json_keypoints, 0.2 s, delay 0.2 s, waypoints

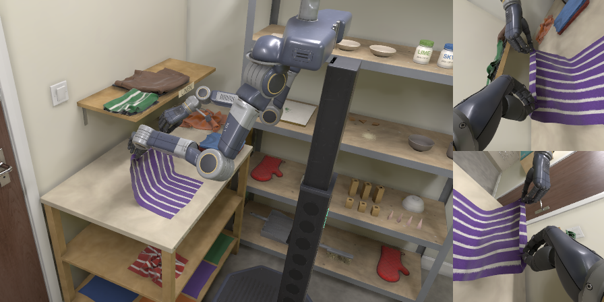R 574 -31 1032, 46 3 -89, 34 92 21, 0, tips 15 42 123, 21 56 125, 4 56 124, -13 52 122, -27 54 109. L 572 184 1031, 45 -3 -89, -33 92 -20, 0, tips 15 -41 123, 21 -55 125, 4 -56 126, -12 -52 121, -27 -53 110. Base. Camera -222 1259 1837, 31 -80 -50, -91 -40 7
{"right": {"points": [518.3, -35.2, 1138.1, 570.4, -40.5, 1029.7, 577.3, -22.2, 1033.9], "thumb": [15.3, 42.4, 122.8], "index": [20.6, 56.5, 125.0], "middle": [4.3, 55.7, 124.4], "ring": [-12.5, 51.7, 121.5], "little": [-27.4, 53.9, 108.8]}, "left": {"points": [517.7, 187.5, 1137.5, 568.8, 193.4, 1028.7, 575.4, 175.0, 1032.6], "thumb": [15.4, -40.8, 123.0], "index": [21.1, -55.2, 125.2], "middle": [4.5, -56.3, 125.6], "ring": [-12.2, -51.5, 121.3], "little": [-27.3, -53.2, 109.5]}, "base": [0.0, 0.0, 0.000]}

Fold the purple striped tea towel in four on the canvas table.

{"right": {"points": [540.0, -32.3, 1082.4, 602.1, -37.6, 979.4, 608.5, -19.3, 984.2], "thumb": [15.7, 48.2, 120.7], "index": [21.0, 51.6, 122.8], "middle": [4.4, 54.7, 123.9], "ring": [-12.5, 52.3, 121.5], "little": [-27.2, 54.5, 108.8]}, "left": {"points": [539.0, 190.9, 1081.7, 600.6, 196.4, 978.3, 606.6, 177.9, 982.9], "thumb": [16.3, -47.4, 120.6], "index": [20.1, -49.2, 123.2], "middle": [4.5, -53.0, 124.3], "ring": [-12.2, -50.5, 121.3], "little": [-27.2, -52.6, 109.5]}, "base": [0.2, 0.0, 0.000]}
